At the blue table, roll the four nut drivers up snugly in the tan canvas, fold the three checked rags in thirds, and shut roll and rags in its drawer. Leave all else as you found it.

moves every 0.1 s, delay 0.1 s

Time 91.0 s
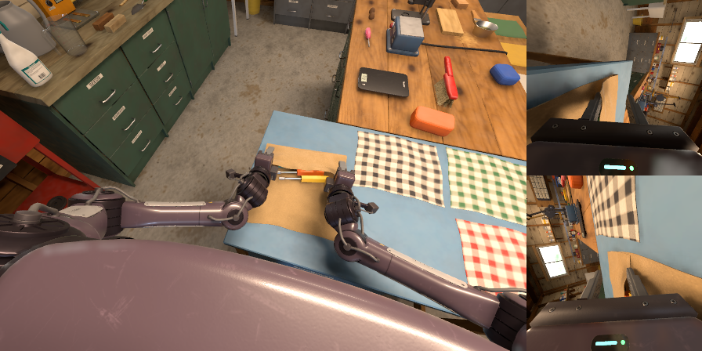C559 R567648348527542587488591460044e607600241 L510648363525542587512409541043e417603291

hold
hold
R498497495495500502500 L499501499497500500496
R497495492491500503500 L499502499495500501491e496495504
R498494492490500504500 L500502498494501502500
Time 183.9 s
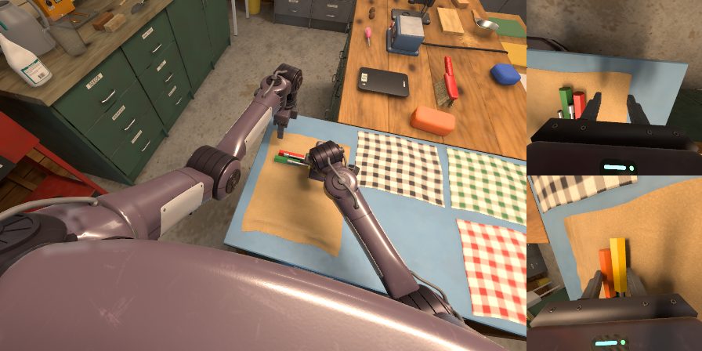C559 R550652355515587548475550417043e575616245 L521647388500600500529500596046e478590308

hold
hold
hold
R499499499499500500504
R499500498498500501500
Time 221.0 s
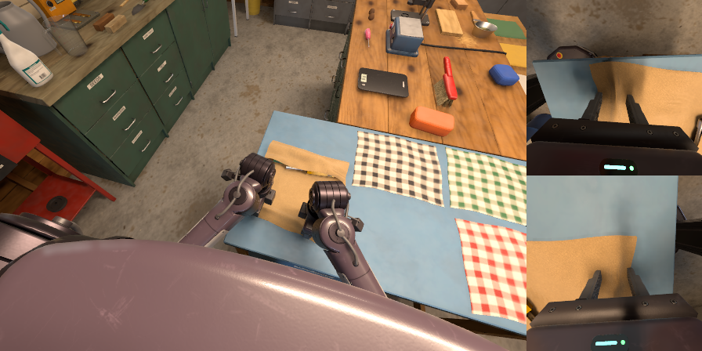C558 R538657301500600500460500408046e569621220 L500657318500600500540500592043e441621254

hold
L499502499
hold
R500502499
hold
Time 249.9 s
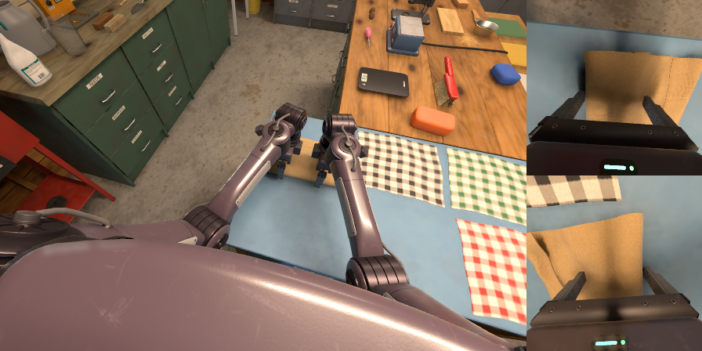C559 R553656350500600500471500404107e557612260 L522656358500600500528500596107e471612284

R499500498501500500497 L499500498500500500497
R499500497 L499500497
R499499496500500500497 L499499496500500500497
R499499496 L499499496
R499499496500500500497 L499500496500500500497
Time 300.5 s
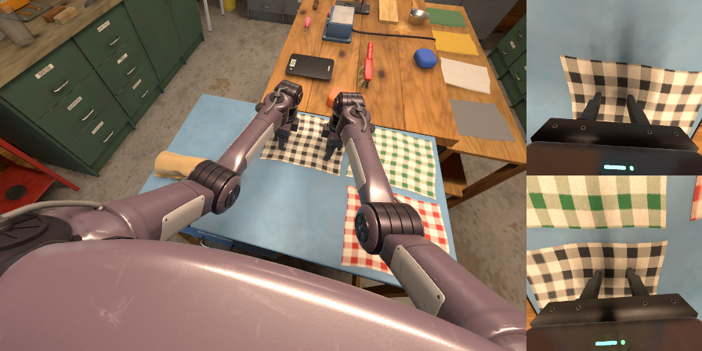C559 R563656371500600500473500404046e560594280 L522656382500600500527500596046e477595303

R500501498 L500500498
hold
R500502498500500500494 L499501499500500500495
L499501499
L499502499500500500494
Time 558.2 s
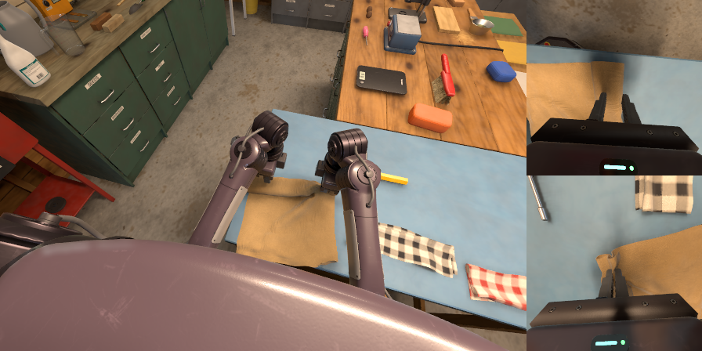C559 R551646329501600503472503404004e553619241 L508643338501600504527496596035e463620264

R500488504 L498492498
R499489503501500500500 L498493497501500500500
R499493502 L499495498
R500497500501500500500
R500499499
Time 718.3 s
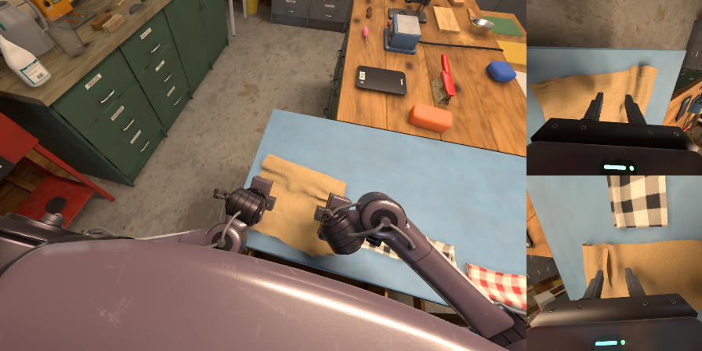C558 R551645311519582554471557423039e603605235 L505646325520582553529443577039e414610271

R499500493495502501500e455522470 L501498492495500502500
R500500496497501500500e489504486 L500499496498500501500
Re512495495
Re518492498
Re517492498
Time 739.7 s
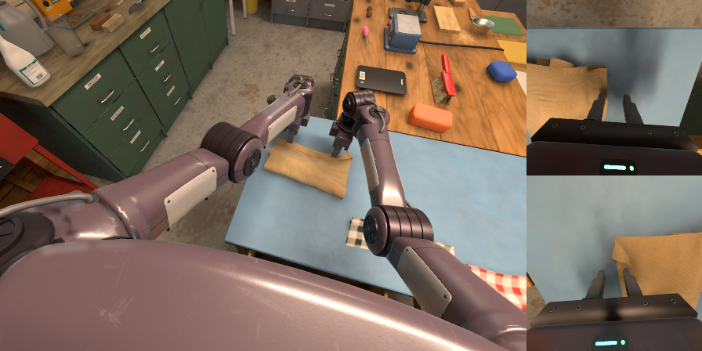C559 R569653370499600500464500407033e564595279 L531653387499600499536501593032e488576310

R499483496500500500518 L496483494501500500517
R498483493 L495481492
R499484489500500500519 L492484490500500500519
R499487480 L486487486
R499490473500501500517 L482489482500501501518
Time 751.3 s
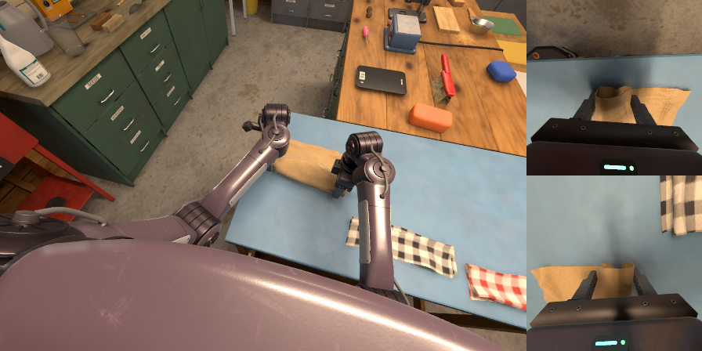C559 R566656335501600500461500408063e557618247 L512656361500600501539499592061e466612287

hold
L500500499499500500503
hold
L500500499500500500497
hold
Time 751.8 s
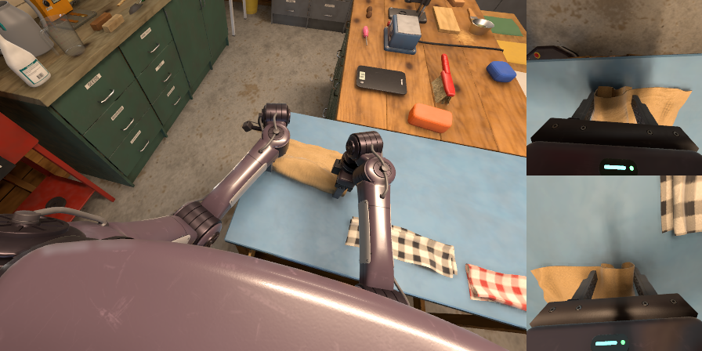C559 R566656335501600500461500408063e557618247 L512656361500600500539500592064e466612287

hold
L499500499500500500509
hold
hold
hold
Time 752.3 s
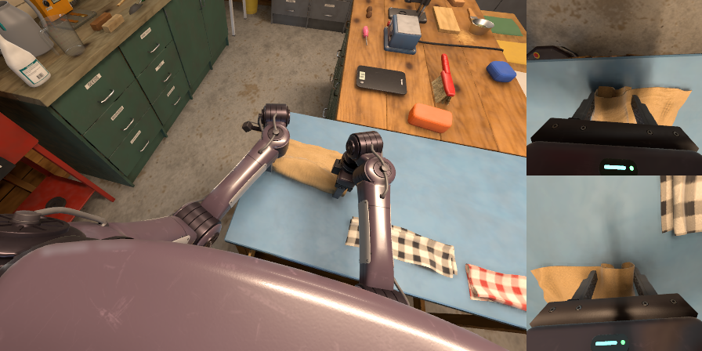C559 R566656335501600500461500408063e557618247 L512656361500600500539499592063e466612286

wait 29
R499499499500500500490 L500500499500500501492
R499500499500500500490
R500500499500500500490 L500500500499500500500
L499500500499500500490
R500500499 L499500499500500500490
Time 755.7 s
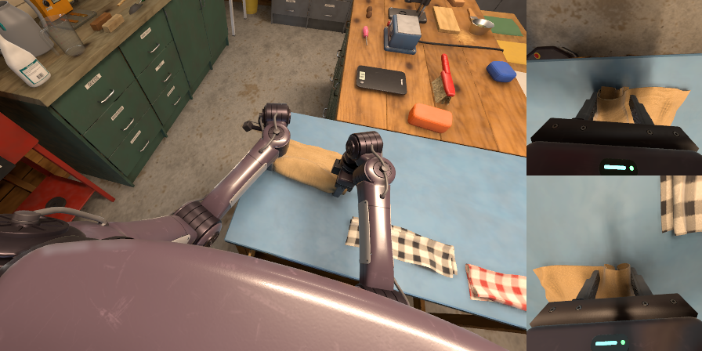C559 R566656335501600500461500408053e557618247 L512656361500600500539500592053e466612287

hold
L500501498500500500509
hold
R500501499
L499500499
R499500499499500500503
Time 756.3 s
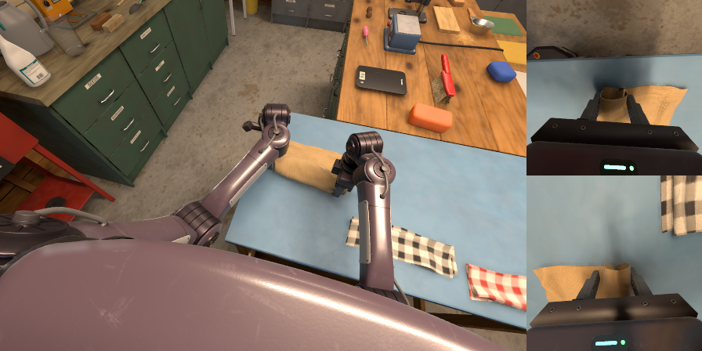C559 R566656335501600500461500408053e557618247 L512656361500600500539500592046e466612287

hold
R500501499500500500494 L500500499500500500493
hold
R500500499 L500500499500500500491
hold
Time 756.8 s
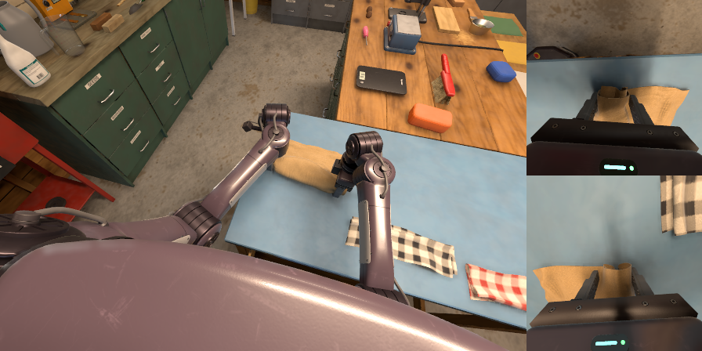C559 R566656335501600500461500408056e557618247 L512656361500600500540500592055e466612287

hold
hold
R499501499500500500492 L499500499500500500494
hold
L499500499499500500497
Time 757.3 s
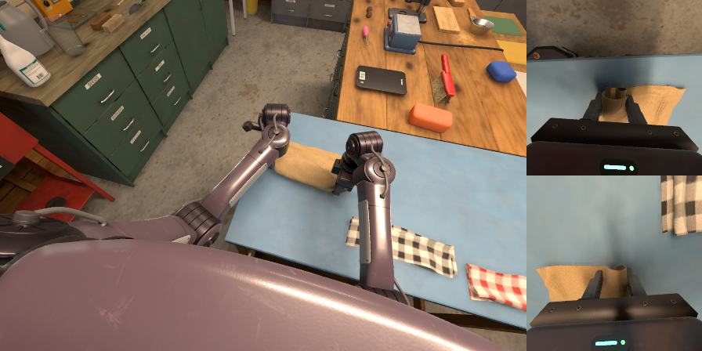C559 R566656335501600500461500408041e557618247 L512656361500600500540500592040e466612287

hold
R500500499499500501490 L500500499500500500494
R500500498499500501490
R499501498500500500494 L499500499500500500490
L499500499500500500490
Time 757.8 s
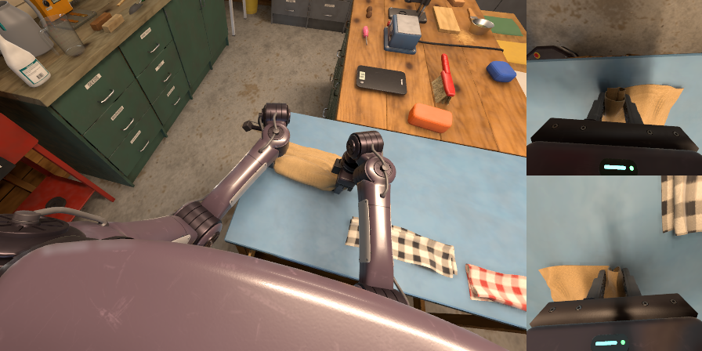C559 R566656335500600500460500408030e557617247 L512656361500600500540500592032e466612287

R500501499499500500497
R500500499
R500500499500500500494 L499501499500500501493
hold
L499500499500500500492
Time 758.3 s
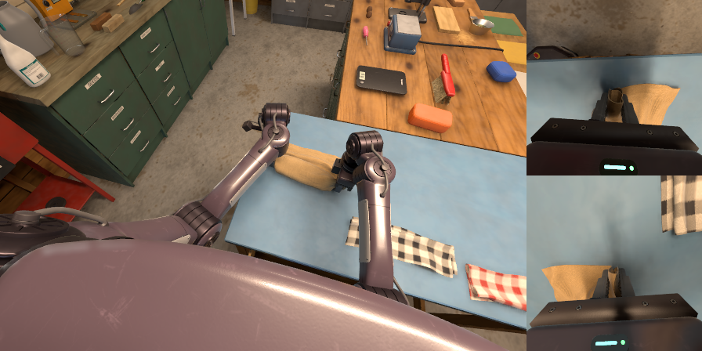C559 R566656335500600500460500408017e557617247 L512656361500600500540500592022e466612287

hold
hold
R500500499500500500497
R500500499500500500492 L500501499500500500484
R500500499499500500493
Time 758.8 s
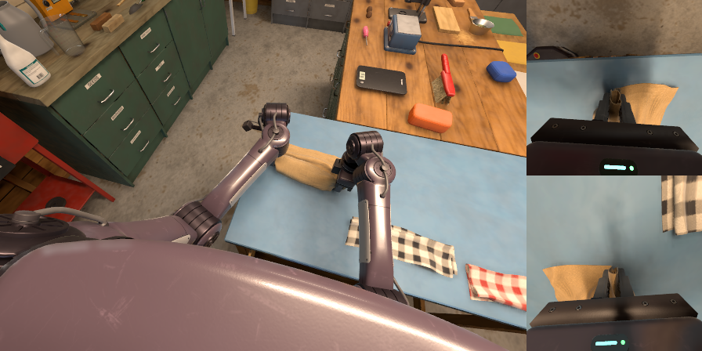C559 R566656335500600500460500408015e557618247 L512656361500600500540500592016e466612287

R501501498499500499495
R501501498500500499495 L498501499
R501500498
hold
R501501499
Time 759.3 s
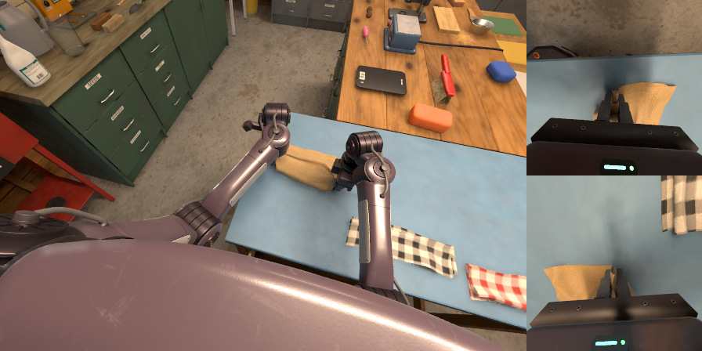C559 R566656335500600500461500408008e557618247 L512656361501600500540499592010e466612287

hold
R501500499
hold
R501500499
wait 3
R501499499
hold
R501500499
hold
hold
R500498499 L499499499
R500495499 L499496499500499501500
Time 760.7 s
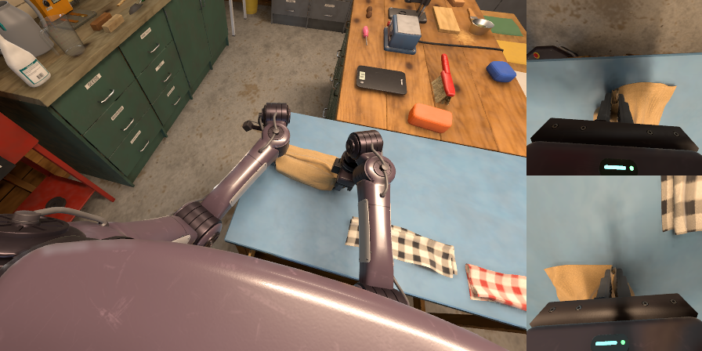C559 R566656335500600500461500408008e557617247 L512656361501600500540499592010e466612287

R500493499500499500500 L499494499
R500493499 L499493499
R500493499 L499493498
R500492499 L499493498
R499492499 L499493498500499500500
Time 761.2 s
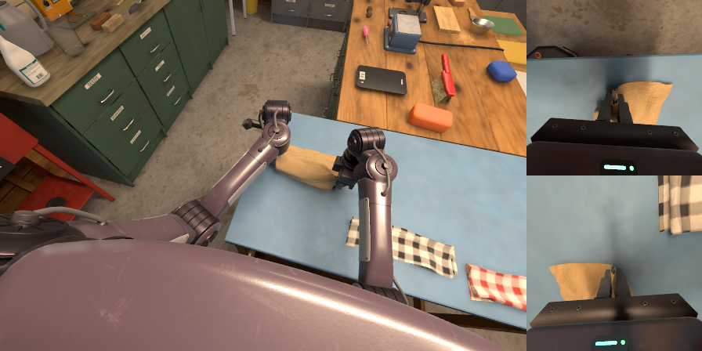C559 R566653335500600500461500408008e556617247 L512653360500600500539500592010e465612287

R499493499 L500493499
R499493499501499500500 L500493498
R500493499 L500493498
R500492499 L500492498501499500500
R499492499 L500492498
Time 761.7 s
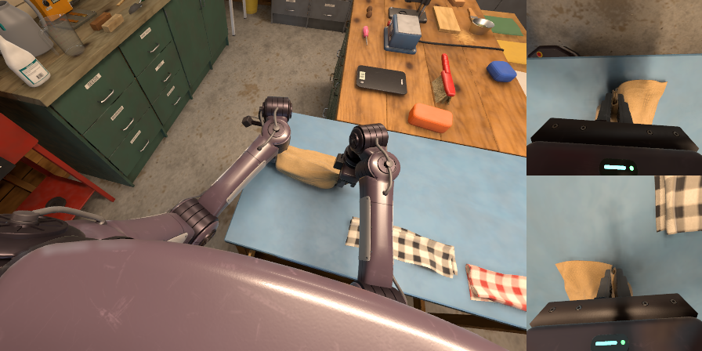C559 R566649335501600501462501407008e555617248 L512650360500600500538500593009e464611288

R499493499 L499493498
R499494499 L499494499
R499495499 L500496499
hold
hold
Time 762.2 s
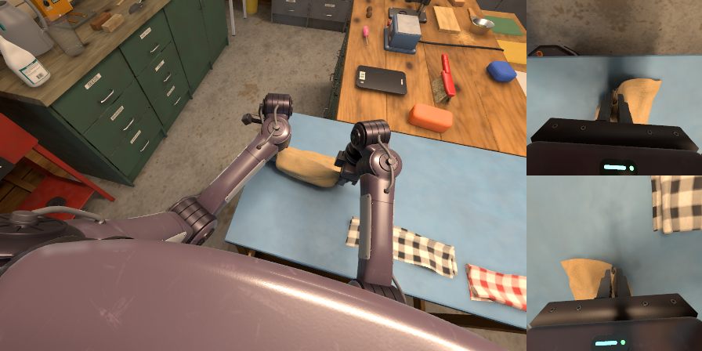C559 R565647335501600501462501407008e555617249 L512647360500600501537499593009e463611289

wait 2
R500497499 L499497499
R500492499e501492502 L499491499e502491501
R499484499e501483502 L499483499e502482501
R499477499e500478502 L500477498e502478502
R500473498e500478504 L500473498e501478503
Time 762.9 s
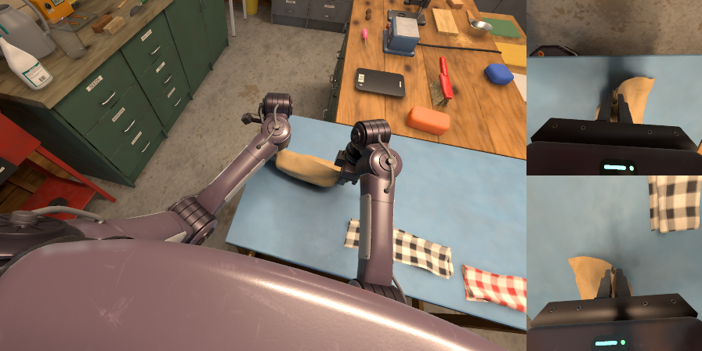C559 R565646335501600501462501407008e555618248 L512647360500600501537499593009e463612289

R500475499e500479503 L499475499e502479502
R500478499500499500500e500479503 L499478499e502479502
R499481499e500480502 L500481499e503479501
R499481499e501480502 L500480499e503479501
R500480498e501479502 L500480498e502479501
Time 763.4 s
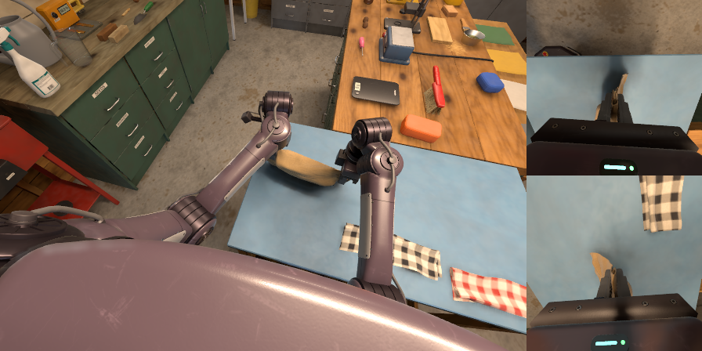C559 R565645335501600501463501407008e555618249 L512645360500600501537499593009e463612289

R500479498e500479502 L500480498e502479501
R499483499e501480501 L499483499e503480499
R500491499e502485501 L499490499e504485499
R500497499
hold
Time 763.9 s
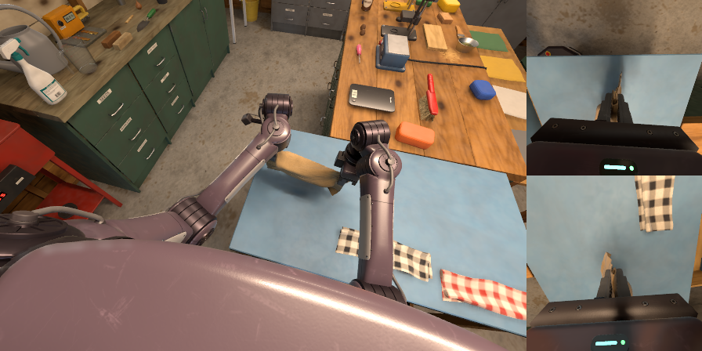C559 R566647335501600501463501407008e555617249 L512647360500600501537499593009e463611289

hold
hold
hold
hold
B498500500
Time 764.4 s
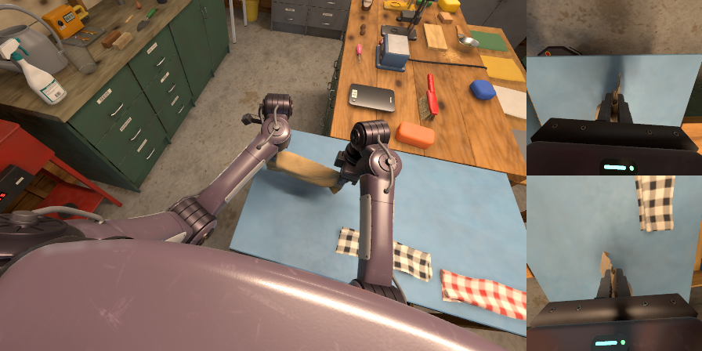C559 R565647335501600501463501407008e555617248 L512647360500600501537499593009e463611289

B490500500
B476500500
B462500500
B451500500
B444500500
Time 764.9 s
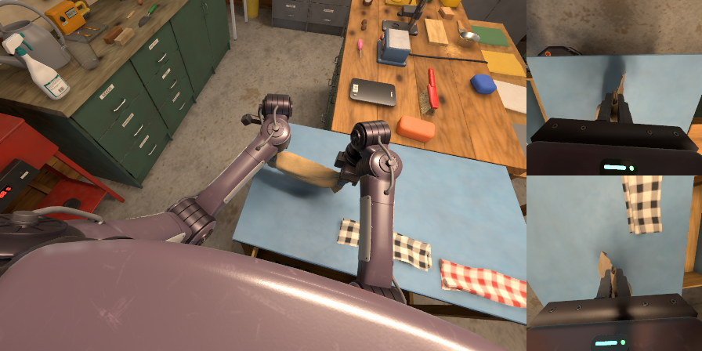C559 R565647333501600500463500407008e554617244 L512648358499600500537500593009e461611285

L499498497 B442500500
B445500500
B452500500
B462500500
B475500500
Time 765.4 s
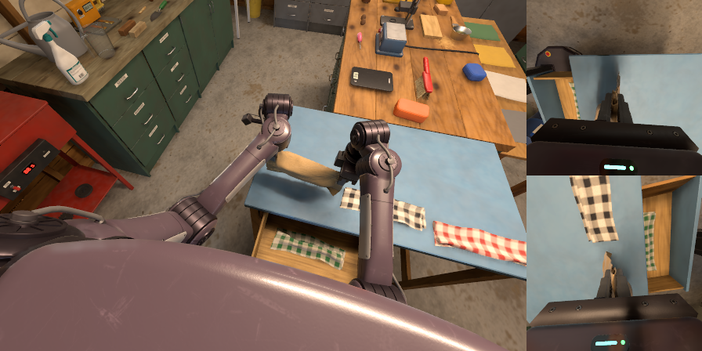C558 R566647336501600501463501407008e556617253 L513647361500600501537499593009e464611293

B489500500
hold
hold
B499500500
hold
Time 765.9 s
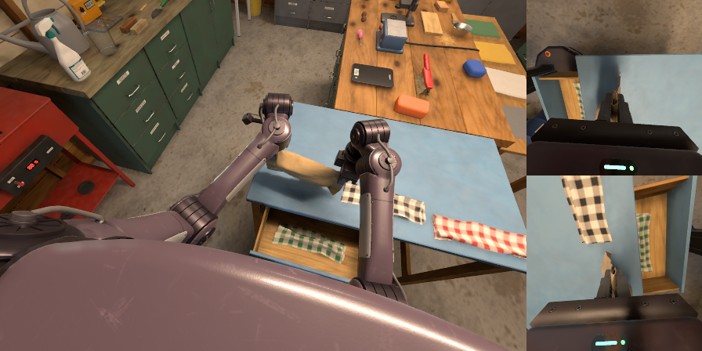C559 R566647336501600500463501407008e555616248 L512648360500600501537500593009e463611288

hold
hold
hold
hold
hold
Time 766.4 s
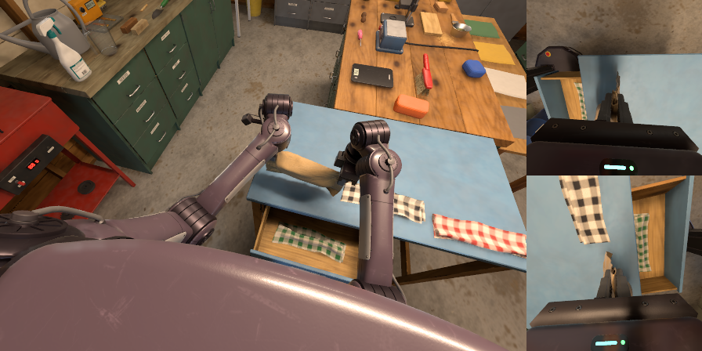C559 R565647336501600501463501407008e555617249 L512647360500600501537499593009e463611289

hold
hold
hold
hold
hold
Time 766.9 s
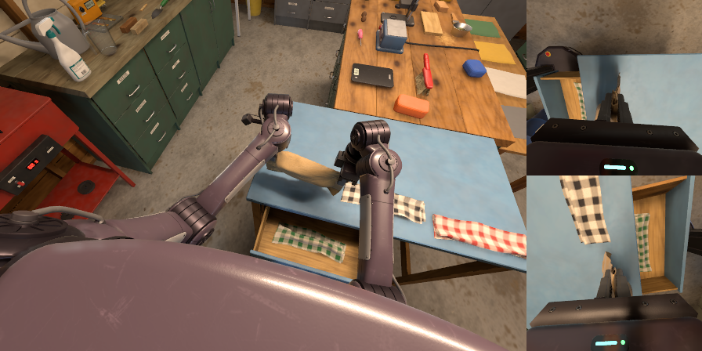C559 R565647335501600501463501407008e555617249 L512647359500600501537499593009e463611289

hold
hold
hold
hold
hold
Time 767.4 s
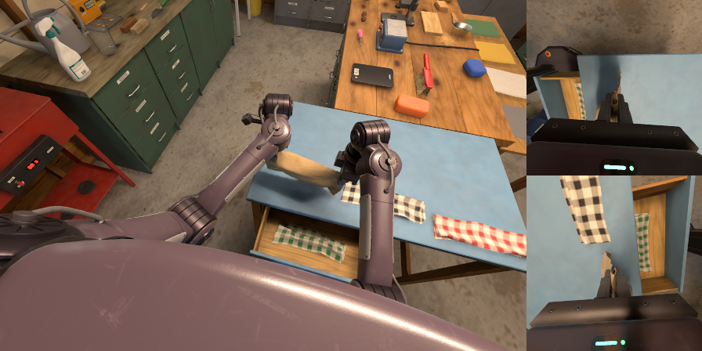C559 R565647335501600501463501407008e555617248 L512647359500600501537499593009e463611289

hold
hold
hold
hold
hold
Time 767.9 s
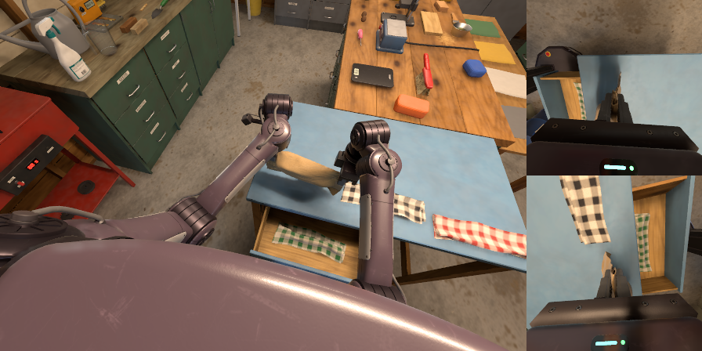C559 R565647335501600501463501407008e555617248 L512647359500600501537499593009e463611289

hold
hold
R499499496500499500500 L498499493500499500500
R498500493500498500500 L496500488500498500500
R497500492500498500500 L495500485500498500500
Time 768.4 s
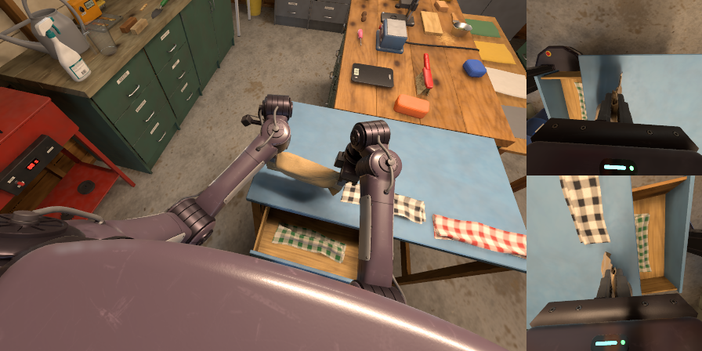C559 R565647334501600501464501407008e555617248 L512647358499600501536499593009e462612288

R497500492500498501500 L495499485499498500500
R497500492500497501500 L495499486499497500500
R498500492 L496500486
R498500493500498500500 L496500486500498500500
R498500493500497500500 L496500486500498500500
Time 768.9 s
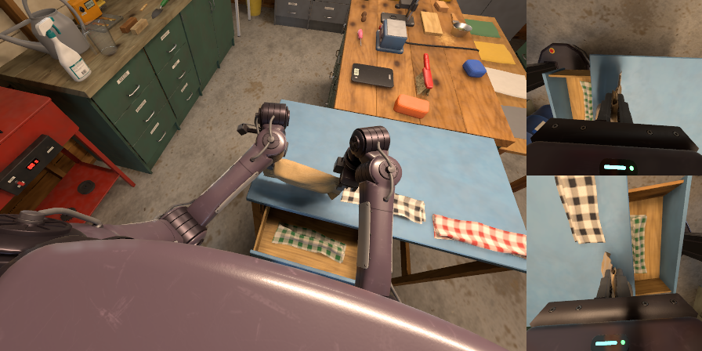C559 R564648331500600500467500406008e553618245 L510648351500600500533500595009e457614285

R498500493499497500500 L496500486499498500500
R498501493499498500500 L496500487499497500500
R498504494500498501500 L496503489
R499506496500498501500 L497506492500498499500
R500508499 L499508497
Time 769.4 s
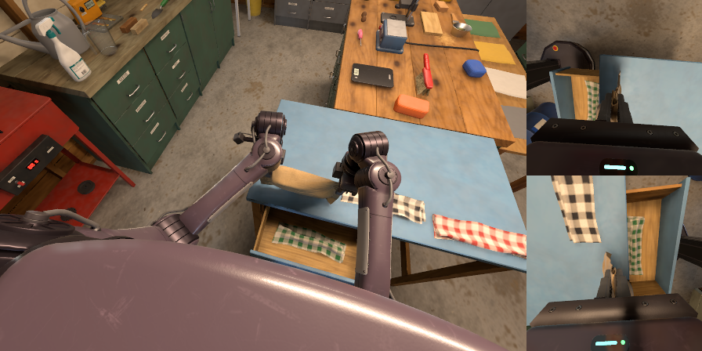C559 R563649328500600500471500404008e553619242 L508649345499600500529501596009e453616281

R501510502 L501510502500500500500
R502510505 L502510504
R502508507 L502509506
R502508507 L502508507
R502508507 L502508508
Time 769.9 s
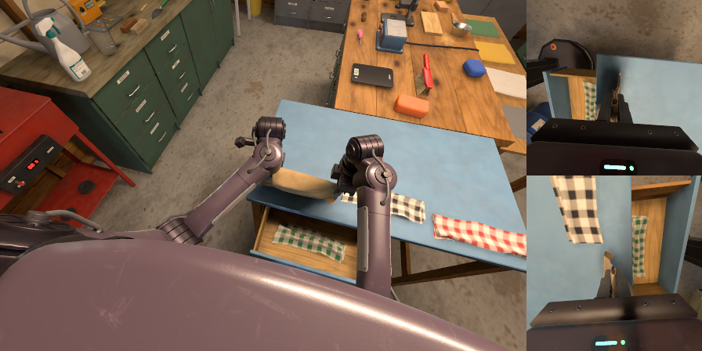C559 R564655331499600499472499404008e554619243 L508655347500600499528501596009e455617279

R502508507 L501508508
R502507508 L502507508
R503507509 L502507508
R503508508 L503508508
R502507508 L503508508
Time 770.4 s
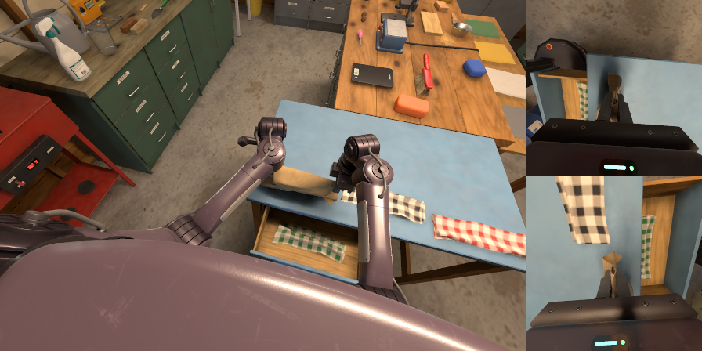C559 R566660336500600499472499404008e556617247 L510660352500600499528501596009e460616280

R502507508 L502507509
R502507509 L502506509
R502507509 L502507508
R502506509 L502507509
R503506509 L502506509
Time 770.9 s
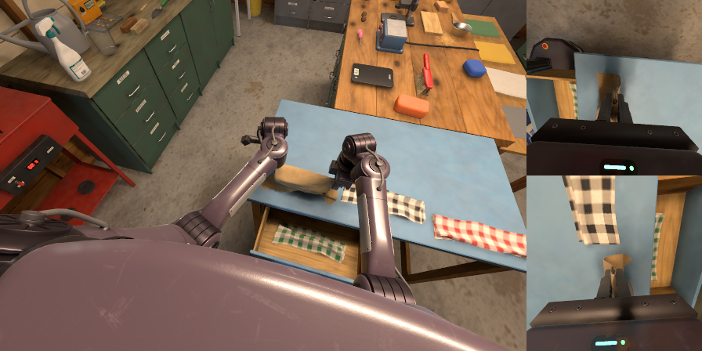C559 R567665341499600499472499404008e559616251 L511665357500600499528501596009e466614282

R502507509 L502506509
R502506508 L503507509
R503506509 L502506509
R503506509 L502506508
R502505508 L502505507
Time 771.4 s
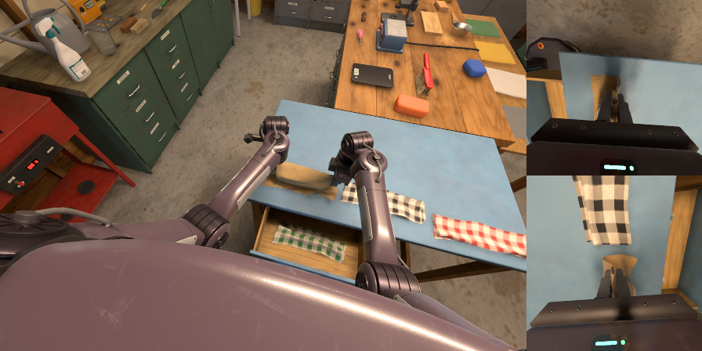C559 R568669346500600499472499404008e561613256 L513669362500600499528501596009e470611285

R501504506 L501504506
R501503506 L502503506
R501503506 L502503506
R501502506 L501503506
R501502505 L501502505
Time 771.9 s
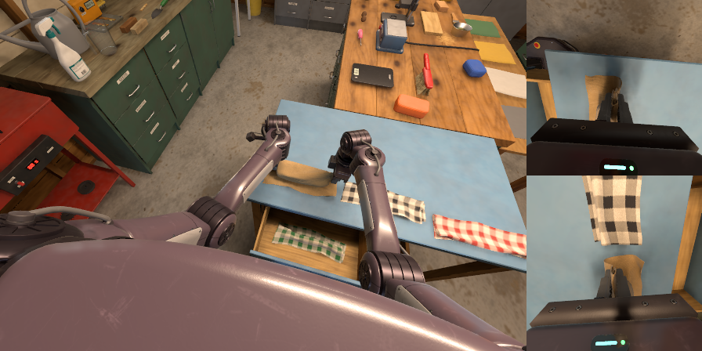C559 R570673351499600499472499404008e563611261 L514673367500600499528501596009e474608288

R501501502 L500501502
R500499500
L499498499
hold
hold
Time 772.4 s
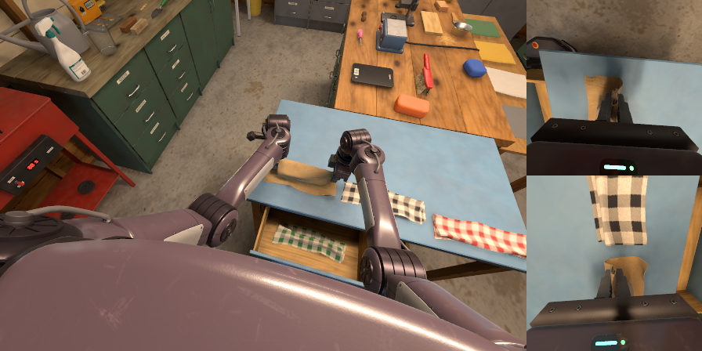C559 R570674353500600500472499404008e564609263 L514674369500600499528501596009e475607289

R500500501 L500500500
R501501504 L501501503e508492507
R501502504 L501502504e509490509
R501502504 L501502504
R501501504 L500502503
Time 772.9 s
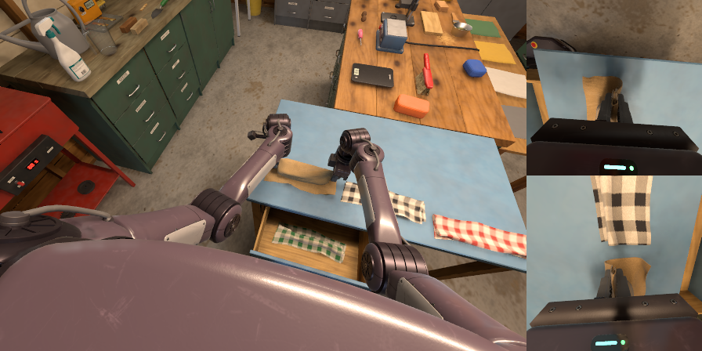C559 R571675354499600499472499404008e564608265 L515675370500600499528501596009e477605291

R500501503 L500501503
R500502503 L500502503
R501503503 L501503503
R501502502 L501502503
R500502501 L500502501
